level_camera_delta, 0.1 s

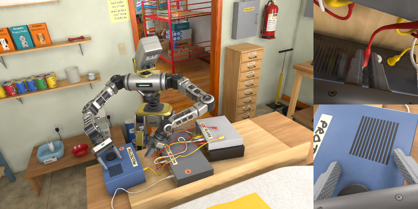R -318 777 857, 51 74 -44, -67 2 -74, 88. L -135 820 939, -58 79 -21, 34 0 -94, 10. Base. Camera 897, -5 47 88, 99 10 0

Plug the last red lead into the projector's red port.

R500513500500500503500 L498503498503500494490 B500500500
